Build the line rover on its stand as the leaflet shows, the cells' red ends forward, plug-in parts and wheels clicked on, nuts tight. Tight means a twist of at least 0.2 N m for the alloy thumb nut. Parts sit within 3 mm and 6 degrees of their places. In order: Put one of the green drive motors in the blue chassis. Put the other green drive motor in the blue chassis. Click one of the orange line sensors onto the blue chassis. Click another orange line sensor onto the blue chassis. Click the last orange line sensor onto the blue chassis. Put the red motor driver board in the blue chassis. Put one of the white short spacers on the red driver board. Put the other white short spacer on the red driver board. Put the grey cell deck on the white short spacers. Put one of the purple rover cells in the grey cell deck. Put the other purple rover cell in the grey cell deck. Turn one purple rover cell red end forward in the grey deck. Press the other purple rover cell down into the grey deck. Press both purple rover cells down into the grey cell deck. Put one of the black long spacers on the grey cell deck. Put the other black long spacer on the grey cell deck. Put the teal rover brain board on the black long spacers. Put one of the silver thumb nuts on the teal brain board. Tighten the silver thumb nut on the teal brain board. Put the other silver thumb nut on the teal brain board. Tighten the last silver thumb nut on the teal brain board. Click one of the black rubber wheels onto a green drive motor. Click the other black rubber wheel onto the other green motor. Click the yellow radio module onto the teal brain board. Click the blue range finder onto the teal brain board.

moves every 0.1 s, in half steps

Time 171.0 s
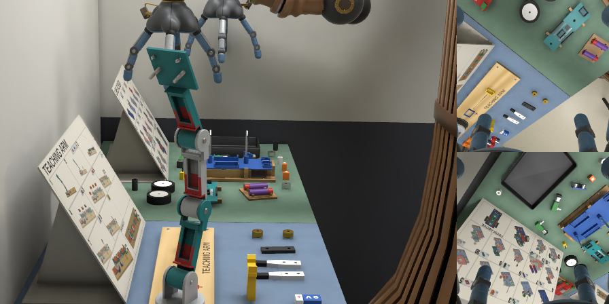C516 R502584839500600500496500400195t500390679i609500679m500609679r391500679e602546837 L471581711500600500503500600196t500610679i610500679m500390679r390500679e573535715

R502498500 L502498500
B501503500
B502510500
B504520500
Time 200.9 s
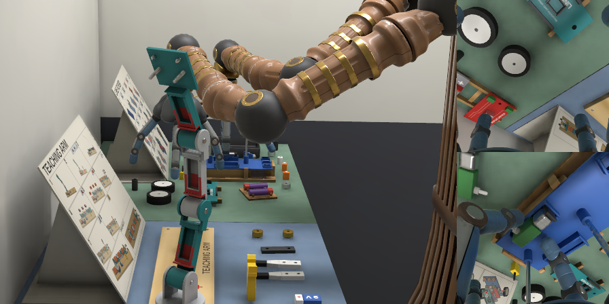C516 R505649784500600495502495400037t500471679i637500664m500528679r363500664e550579693 L474637715495600498600505501196t500610679i610500679m500390679r390500679e523586625

Ri508500494r492500494
Ri505500496r495500496
hold
Ri501500499r499500499
hold
R502496502
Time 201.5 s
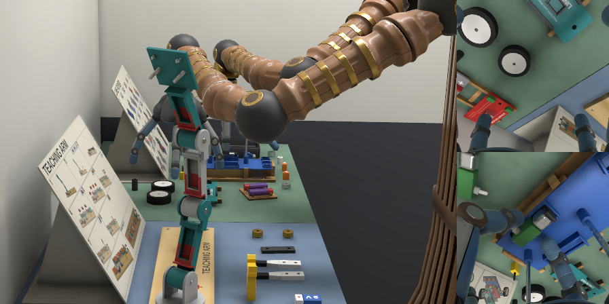C516 R505649784500600495502495400038t500471679i646500658m500529679r354500658e550579693 L474637715495600498600505501196t500610679i610500679m500390679r390500679e523586625

R502478502e492486500
R502454502500502500500e485476499
R501432506500514500500e477464498
R500422510502528498500t500503500m500497500e472456502
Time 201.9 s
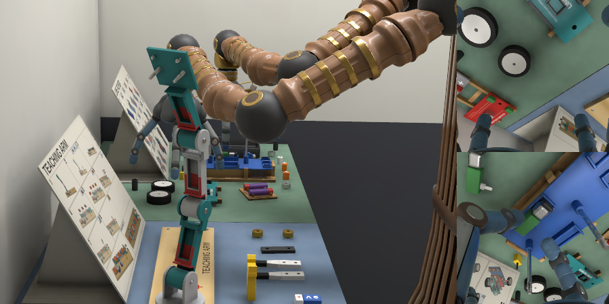C516 R505639784500600496497496400038t500471679i646500658m500529679r354500658e547574692 L474637715495600498600505501196t500610679i610500679m500390679r390500679e523586625

R497432515501546496500t500505500m500495500e469454506
R498454519503560495500t500505500e468454513
R497474523503566495500t500502499m500497499e472462512
R497486523503566495500t500506497i497500503m500491496r503500503e475472515
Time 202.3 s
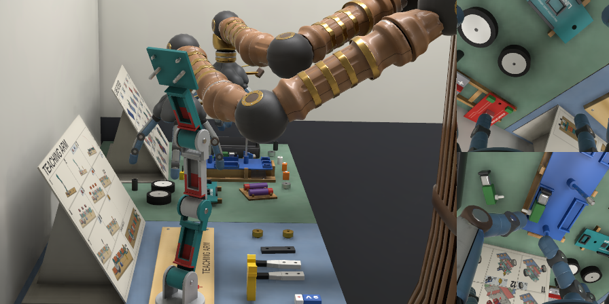C516 R504628788501600497456498410028t500476679i646500658m500524679r354500658e541564693 L474637715495600498600505501196t500610679i610500679m500390679r390500679e523586625

R497494523503566495500t500501499i499500500m500498499r500500499e478480515
R498498521505566495500t500504498i498500502m500494497r502500502e480482514
R498498521505566497500t500507497i495500504m500490495r505500504e482484514
R496498521505566497500t500508496i493500505m500489494r507500506e483486516
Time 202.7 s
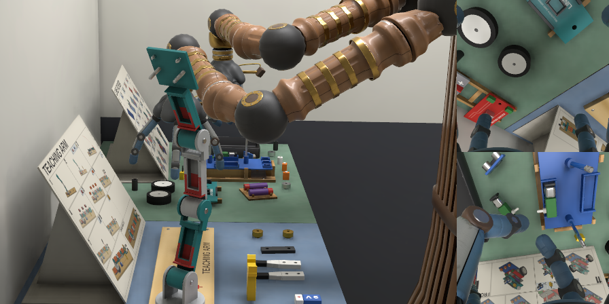C516 R503628793504600499417503444016t500481676i642500662m500517675r358500661e537559696 L474637715495600498600505501196t500610679i610500679m500390679r390500679e523586625

R497498523505566497500t500505498i491500507m500492496r509500507e483486516
R498500523506566499500t500492504i507500494m500511506r494500494e483490518
R498500521506566499500t500491505m500513507r493500494e485490515
R496498521508566498500m500511506r490500492e485488515
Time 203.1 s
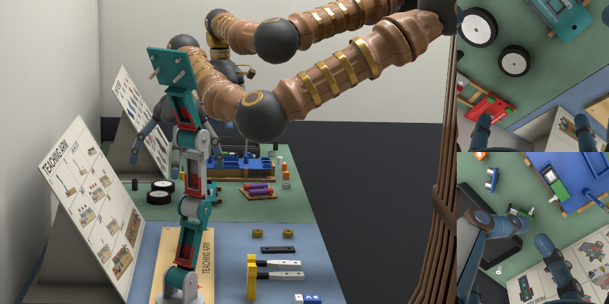C516 R502628798506600501400506493020t500479677i642500661m500519677r359500661e534556700 L474637715495600498600505501196t500610679i610500679m500390679r390500679e523586625

R496498521508566498500
R498500521508566498500
R498500523508566500500
R497502523508564500500e485490517
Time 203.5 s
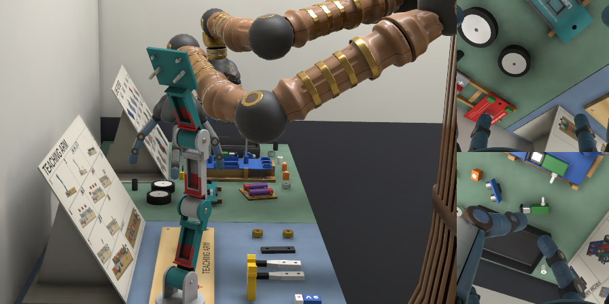C516 R502628803508600503410506544026t500477679i646500658m500523679r355500659e531555703 L474637715495600498600505501196t500610679i610500679m500390679r390500679e523586625

R496510521508564500500
R498522521509564502500
R500540518509556502500
R499554515506546501500
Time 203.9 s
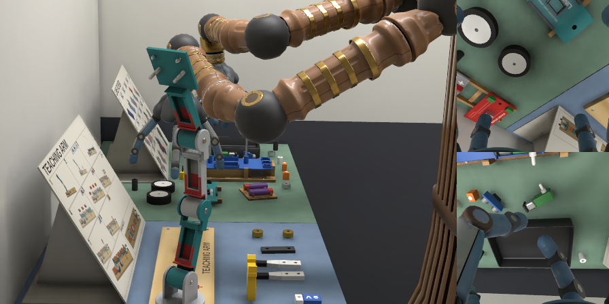C516 R501633808510599505440502580026t500477679i646500658m500523679r355500659e529556706 L474637715495600498600505501196t500610679i610500679m500390679r390500679e523586625

R500554508504526501500e497520515
R500542502500508502500e500516508
R504520499500502502500
hold
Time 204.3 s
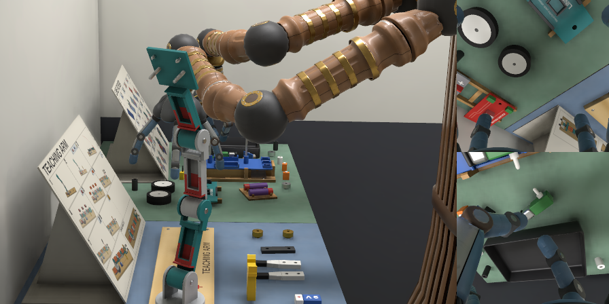C516 R500643809511599505451501587026t500477679i646500658m500523679r355500659e529560708 L474637715495600498600505501196t500610679i610500679m500390679r390500679e523586625

R502498500
hold
R502502502
R502516502
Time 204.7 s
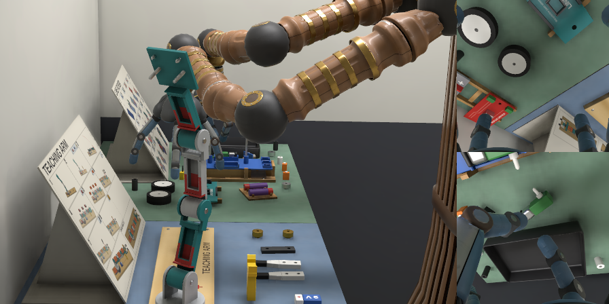C516 R500643809510599506451500587026t500477679i646500658m500523679r355500659e529560708 L474637715495600498600505501196t500610679i610500679m500390679r390500679e523586625

R502530502
R502540502
R502546500
R502540500
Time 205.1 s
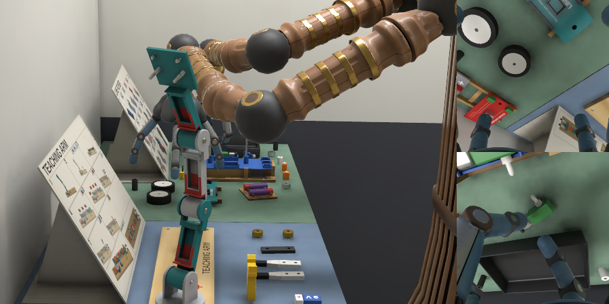C516 R500652809511599506451500587026t500477679i646500658m500523679r355500659e530565709 L474637715495600498600505501196t500610679i610500679m500390679r390500679e523586625

R502532500e500512508
R502524500
R502518500
R502510500
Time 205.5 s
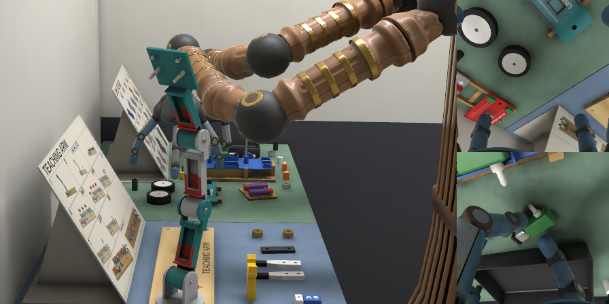C516 R500658809510599505451500587026t500477679i646500658m500523679r355500659e531567710 L474637715495600498600505501196t500610679i610500679m500390679r390500679e523586625

hold
hold
Rt500505500m500495500
hold
Rt500505500m500495500
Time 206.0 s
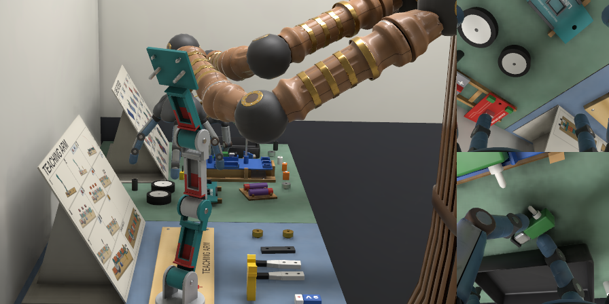C516 R500658809510599506451500587019t500481679i646500658m500520679r355500659e531568710 L474637715495600498600505501196t500610679i610500679m500390679r390500679e523586625

Rt500505500m500495500
Rt500499500m500495500
Rt500505497i498500501m500492496r500500499
Rt500511493i494500505m500485490r503500503
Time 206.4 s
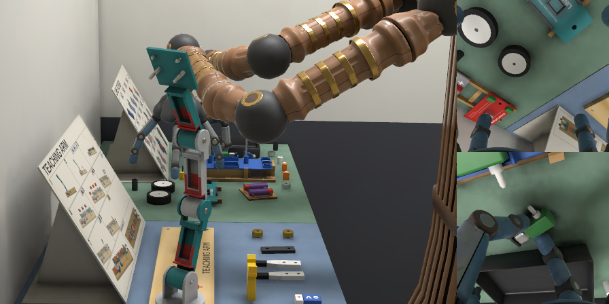C516 R500658809510599506451500587015t500481679i645500658m500516680r356500659e531568710 L474637715495600498600505501196t500610679i610500679m500390679r390500679e523586625

Rt500517490i492500506m500480486r507500506
Rt500515491i492500506r508500506
Rt500515492i492500506m500480488r509500506
Ri492500505r507500505
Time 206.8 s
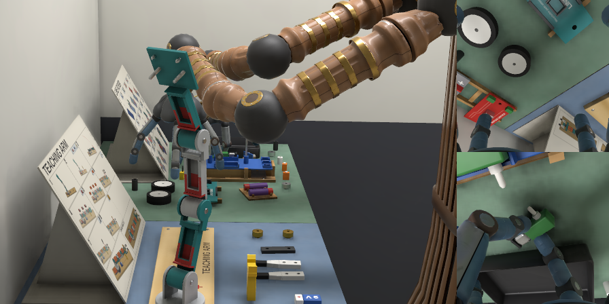C516 R500658809510599506451500587013t500483678i636500665m500516678r366500667e531568710 L474637715495600498600505501196t500610679i610500679m500390679r390500679e523586625

Ri492500505r508500505
Ri492500505r508500505
R502490500i492500505r507500504
R502472500i492500504r506500503
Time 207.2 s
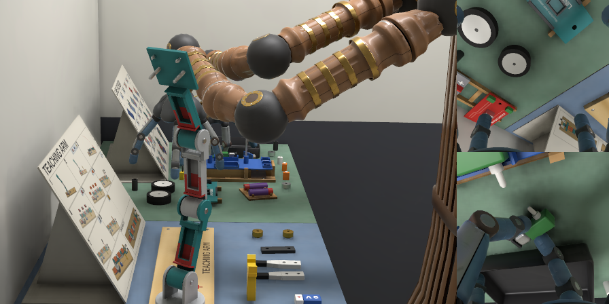C516 R500658809510599506451500587013t500483678i626500671m500516678r375500673e531567710 L474637715495600498600505501196t500610679i610500679m500390679r390500679e523586625

R502464500i492500504r505500503
R502472500500496500500i493500504r505500502
R496484499500484500500
R491494498500468500500
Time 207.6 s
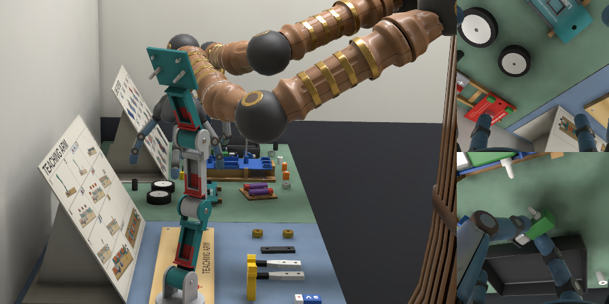C516 R500652809510599506446500584013t500483678i618500676m500516678r381500676e531566709 L474637715495600498600505501196t500610679i610500679m500390679r390500679e523586625

R487502496500454500500i498500501r503500501e507512496
R483506495500446500500
R485508495500450500500
R489508494500464500500
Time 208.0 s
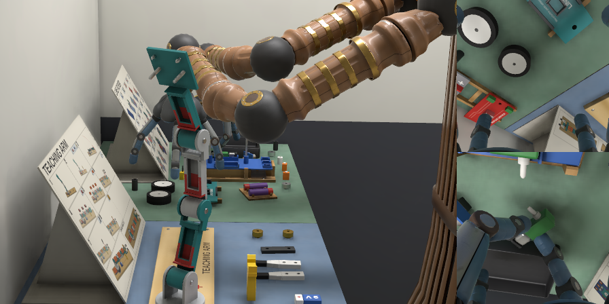C516 R496653808507599509419501559013t500483678i616500677m500516678r384500676e533569707 L474637715495600498600505501196t500610679i610500679m500390679r390500679e523586625

R495504497500480502500
hold
hold
R502510500
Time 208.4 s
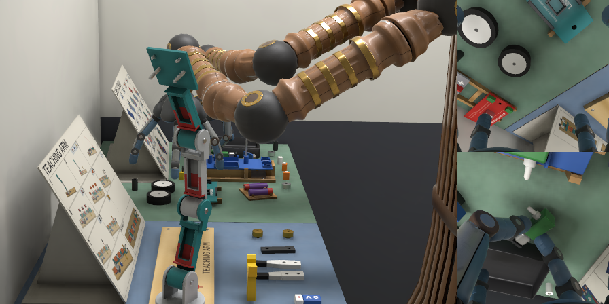C516 R495654808506599510414500551013t500483678i616500677m500516678r384500677e534571707 L474637715495600498600505501196t500610679i610500679m500390679r390500679e523586625

R502520500500500502500
R502522502
R502516500t500511494m499485491
R502508500t500504498m500495497e498500502
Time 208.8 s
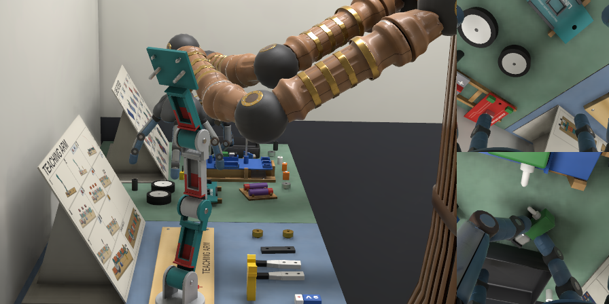C516 R495659808505599510414499551013t500483678i616500677m500516678r384500677e535574707 L474637715495600498600505501196t500610679i610500679m500390679r390500679e523586625

Rt500499500m500501500
Rm500501500
Rt500498500m500501500
Rt500497500m500501500
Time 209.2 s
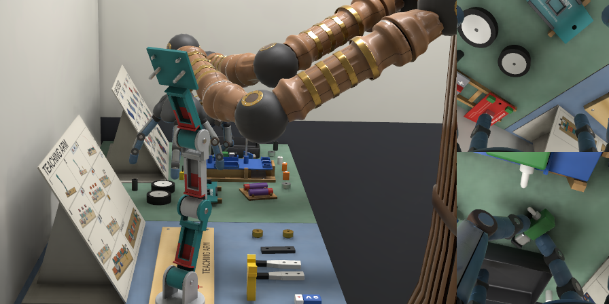C516 R495659808505599510414499551018t500481679i616500677m500519679r384500677e535573707 L474637715495600498600505501196t500610679i610500679m500390679r390500679e523586625

Rt500494500i506500497m500505500r495500497
Rt500492500i508500496m500509500r484500492
Ri524500485m500507500r483500490
Rr480500487
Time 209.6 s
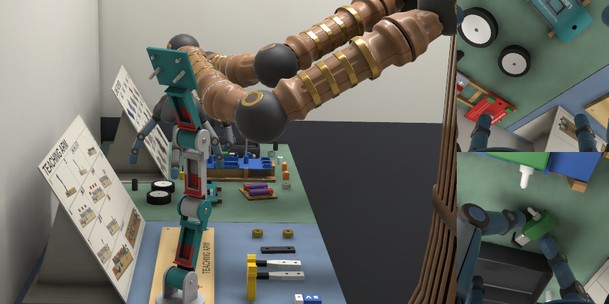C516 R495659808505599510414499551033t500473679i631500669m500526679r369500669e535573707 L474637715495600498600505501196t500610679i610500679m500390679r390500679e523586625

Ri517500488m500502500r485500489
Ri509500493
Ri506500495r494500495
Ri504500497
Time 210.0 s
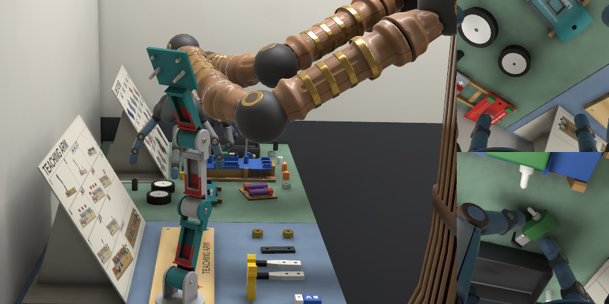C516 R495659808505599510414499551035t500473679i644500659m500527679r355500659e535573707 L474637715495600498600505501196t500610679i610500679m500390679r390500679e523586625

hold
R502496500
R502480500
R502462502
R502442502
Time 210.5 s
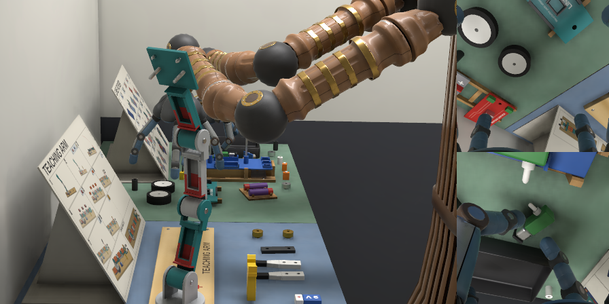C516 R495655808505599510414499551035t500473679i646500658m500527679r354500658e535571706 L474637715495600498600505501196t500610679i610500679m500390679r390500679e523586625

R502428500e489466494
R502426500e487460495
R504430499e487464496
R502444502e490474500
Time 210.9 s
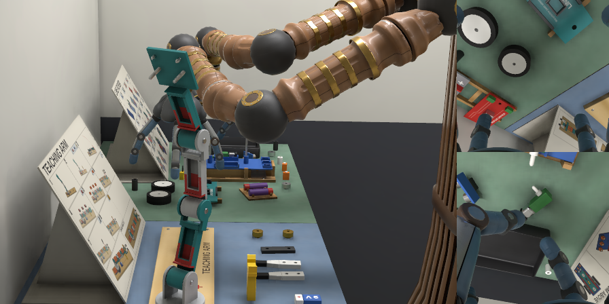C516 R495639808505599510414499551035t500473679i646500658m500527679r354500658e533563705 L474637715495600498600505501196t500610679i610500679m500390679r390500679e523586625

R502460500e492482502
R502478502
hold
hold
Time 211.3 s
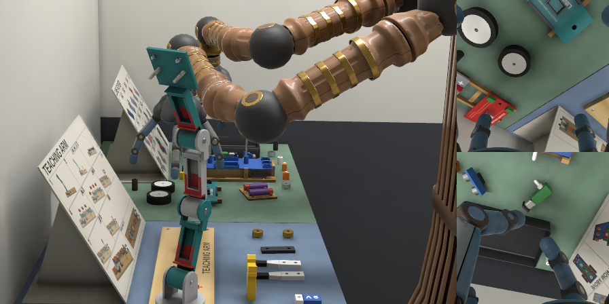C516 R495634808505599510414499551035t500473679i646500658m500527679r354500658e532561704 L474637715495600498600505501196t500610679i610500679m500390679r390500679e523586625

hold
R502500500 B500504500
B499516500
B499531500
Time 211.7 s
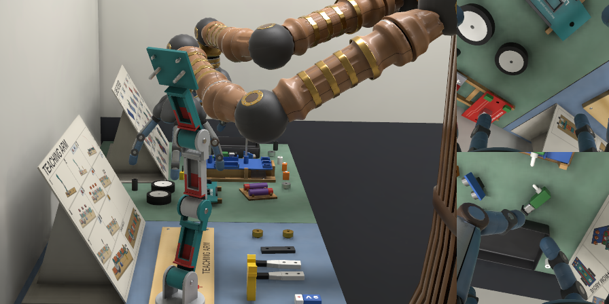C516 R495635805505599509414500551035t500473679i646500658m500527679r354500658e532561702 L474637712495600497600505501196t500610679i610500679m500390679r390500679e523586622

B498540500
B498540501
B498531501
B499516500
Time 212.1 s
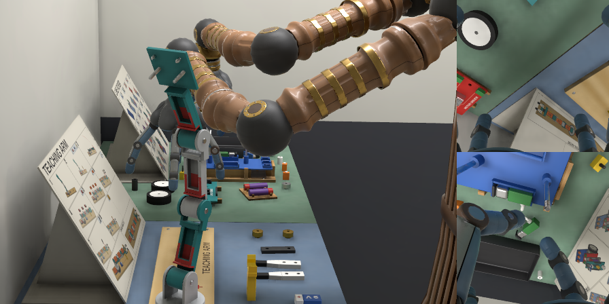C516 R495633785505599511414499551035t500473679i646500658m500527679r354500658e532561685 L474637693495600499600505501196t500610679i610500679m500390679r390500679e523586605

hold
hold
hold
hold
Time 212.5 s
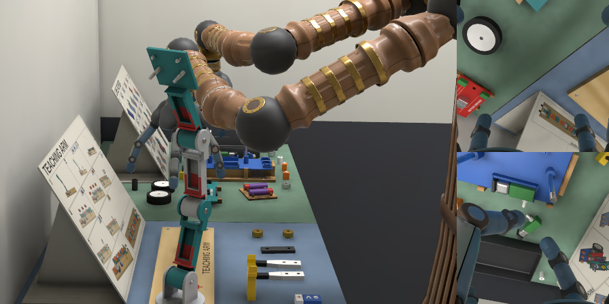C516 R495634789505599510414499551035t500473679i646500658m500527679r354500658e532561685 L474637697495600497600505501196t500610679i610500679m500390679r390500679e523586605

hold
hold
hold
hold
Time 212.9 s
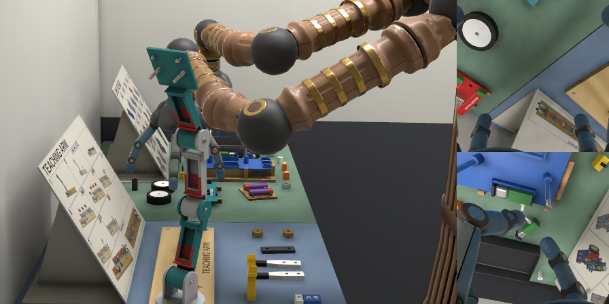C516 R495634787505599510414499551035t500473679i646500658m500527679r354500658e532561684 L474637694495600498600505501196t500610679i610500679m500390679r390500679e523586604

hold
R501504516498502500500t500501500m500499500
R502508532495502503500m500498499
R502514551493502504500t500506497i496500503m500491496r503500503
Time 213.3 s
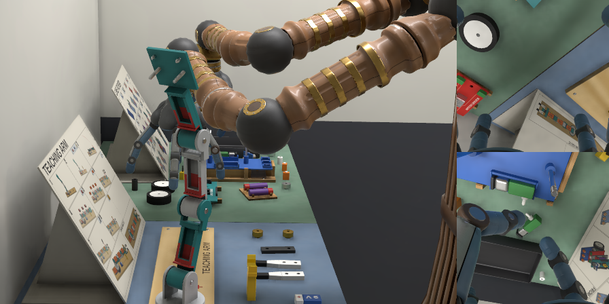C516 R495635792504600508415499552032t500474678i646500658m500526678r354500658e530561688 L474637695495600498600505501196t500610679i610500679m500390679r390500679e523586605

R501520565491504506500t500501500i500500499m500499500r499500500
R502522569491506506500t500505498i498500502m500493497r503500502e461500577
R502522563491504506500t500508496i494500505m500488494r505500504e466498572
R500520543495502503500t500499501i501500499m500501501r499500498e478502553
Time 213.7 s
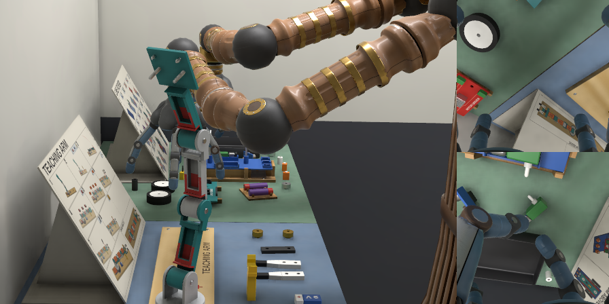C516 R495641806501600500416500555014t500481675i641500662m500516673r362500664e522561704 L474637695495600498600505501196t500610679i610500679m500390679r390500679e523586605

R503516524496502503500t500501500i499500501m500498500r496500497
R502508510t500495504i505500495m500509505r492500493
Rt500500501i502500499m500501501r494500495
Rt500497502i503500498m500505503r496500497
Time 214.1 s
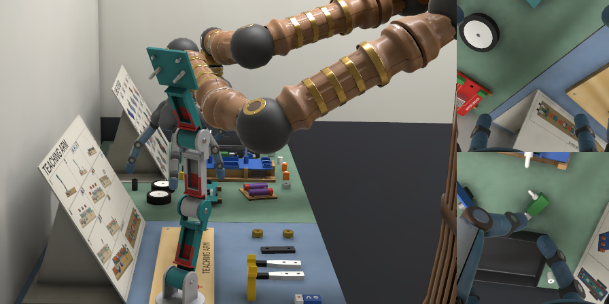C516 R495643808500600499417500555024t500478678i645500658m500521677r355500658e521561708 L474637695495600498600505501196t500610679i610500679m500390679r390500679e523586605

hold
R502500500
R502514498
R502530498500498500500
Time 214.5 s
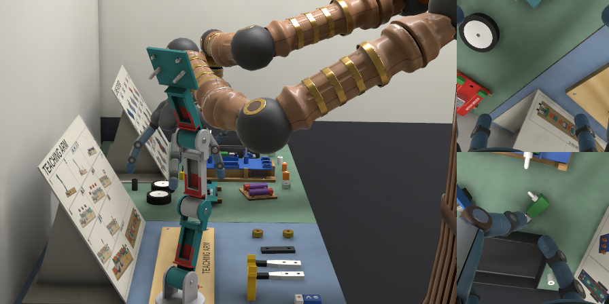C516 R495645808500600499416500555028t500476679i644500659m500524679r355500659e521562708 L474637695495600498600505501196t500610679i610500679m500390679r390500679e523586605

R502540498i502500498
R502544498500498500500
R502540498
R502532500e503512504
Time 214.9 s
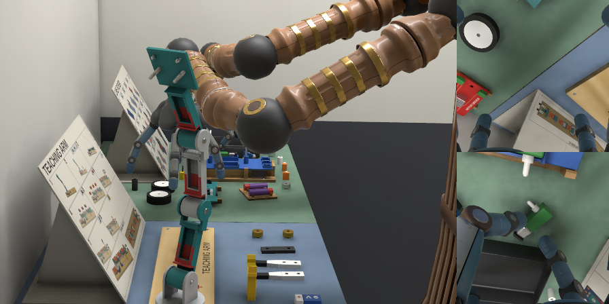C516 R495655808500600499416501554028t500476679i644500660m500524679r355500659e523568709 L474637695495600498600505501196t500610679i610500679m500390679r390500679e523586605

R502524498i503500497
R502518498
R502510500
hold
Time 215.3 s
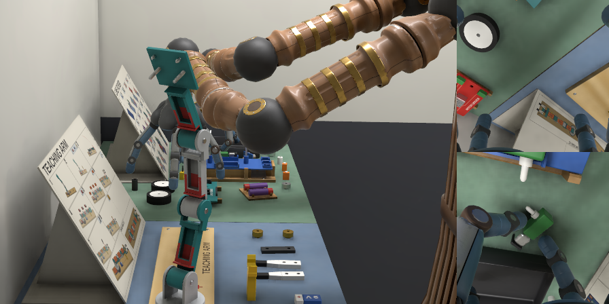C516 R495658808500600499416500554028t500476679i644500660m500524679r355500659e523569709 L474637695495600498600505501196t500610679i610500679m500390679r390500679e523586605

hold
Rt500503500i502500498m500497500
Rt500505500m500495500
Rt500505500m500495500
Rt500505500m500494500
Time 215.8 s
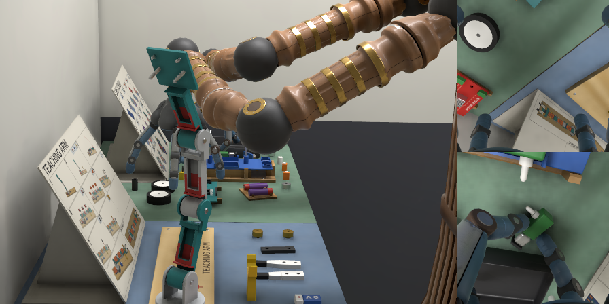C516 R495658808500600499416500554019t500481679i643500661m500519679r355500659e523569709 L474637695495600498600505501196t500610679i610500679m500390679r390500679e523586605

Rt500505500m500494500
Rt500503500m500494500
Rt500504497m500494496r500500499
Rt500510494i499500500m500486491r503500502
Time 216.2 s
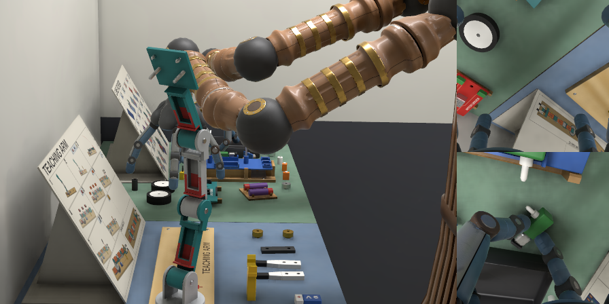C516 R495658808500600499416500554015t500482679i642500661m500517680r357500660e523569709 L474637695495600498600505501196t500610679i610500679m500390679r390500679e523586605

Rt500515490i496500503m500479485r506500505
Rt500515491i493500505m500478486r507500505
Rt500515491i494500504m500479487r506500504
Ri497500502r504500503
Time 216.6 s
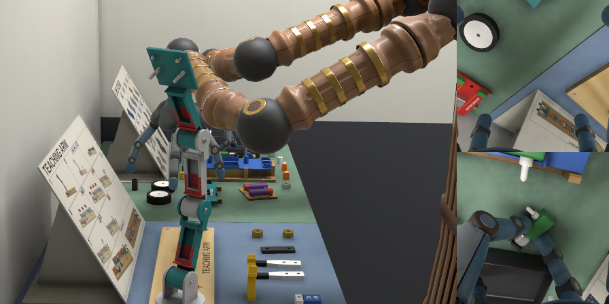C516 R495658808500600499416500554013t500483678i629500671m500516678r371500671e523569709 L474637695495600498600505501196t500610679i610500679m500390679r390500679e523586605

Ri499500500r501500500
Rr499500499
hold
R502494500
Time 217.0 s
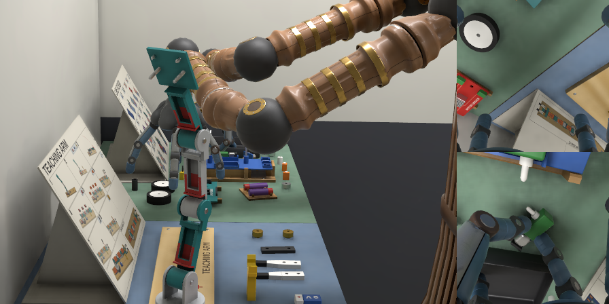C516 R495658808500600499416500554013t500484678i624500674m500516678r375500674e523569709 L474637695495600498600505501196t500610679i610500679m500390679r390500679e523586605

R502474500
R504452497
R505430485500508500500
R510414467500520500500e497450464
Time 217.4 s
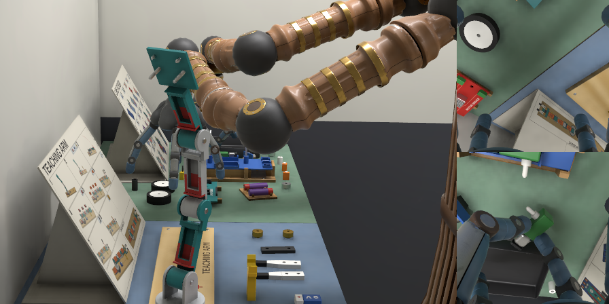C516 R495646806500600500418500558013t500484678i623500674m500516678r376500674e522565707 L474637695495600498600505501196t500610679i610500679m500390679r390500679e523586605

R516406448500534500500e503436444
R521404431500546500500e513434432
R524408418500556498500e525436420
R526420409500564498500e534442418
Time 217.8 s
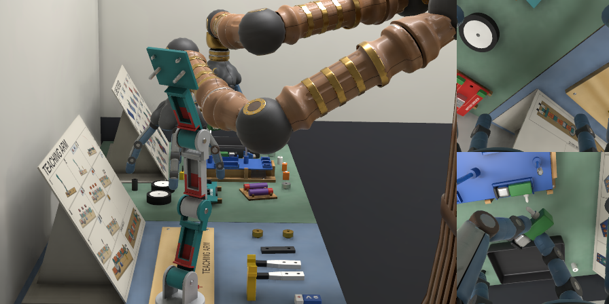C516 R499626790499600500445499584013t500484678i623500674m500516678r376500674e525551691 L474637695495600498600505501196t500610679i610500679m500390679r390500679e523586605

R527446403498566498500e544452416
R528474405498566498500e550468423
R524512418498556498500e548490435
R519546435498544498500e540512455
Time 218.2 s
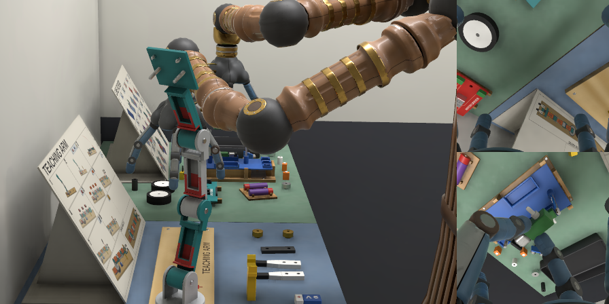C516 R504624771499600500488500599013t500484678i623500674m500516678r376500674e536544673 L474637695495600498600505501196t500610679i610500679m500390679r390500679e523586605

R512574459498528498500e527530474
R508588478500516498500e515544495
R506576491e507542505
R504550497e503530505
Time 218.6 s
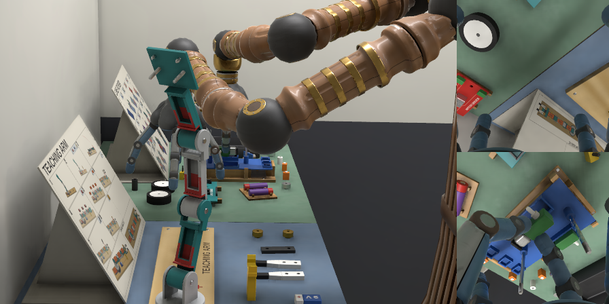C516 R505641766500600500499500600013t500484678i623500674m500516678r376500674e541551669 L474637695495600498600505501196t500610679i610500679m500390679r390500679e523586605

R504524501e498516509
R502506502e497504505
hold
hold
R502504502498500502500
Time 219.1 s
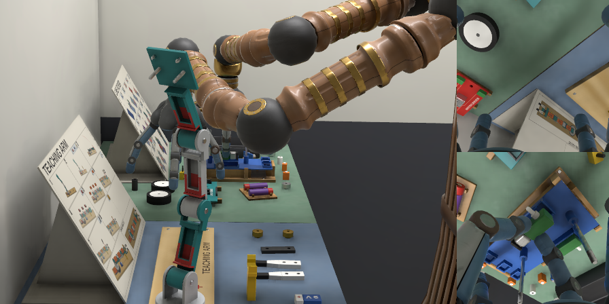C516 R505643766500600500499500600013t500484678i623500674m500516678r376500674e541553670 L474637695495600498600505501196t500610679i610500679m500390679r390500679e523586605

R503510504
R503510504
R500508502
R502506500
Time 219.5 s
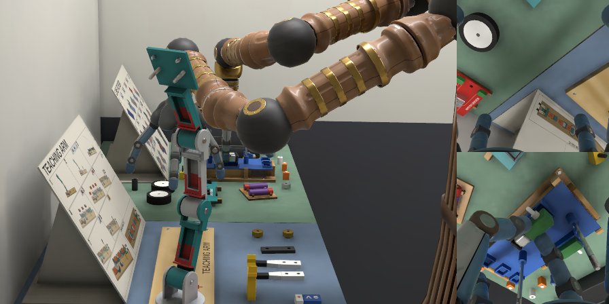C516 R505645766499600499499501600013t500484678i623500674m500516678r376500674e540554671 L474637695495600498600505501196t500610679i610500679m500390679r390500679e523586605

R502506500
R502506500
R502506500
hold
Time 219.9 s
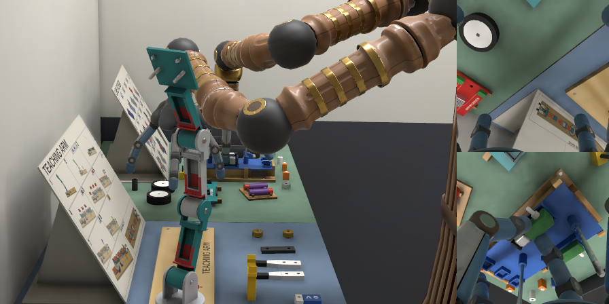C516 R505647766499600499499501600013t500484678i623500674m500516678r376500674e541555671 L474637695495600498600505501196t500610679i610500679m500390679r390500679e523586605

hold
R502498502
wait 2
R502504500
R502510500
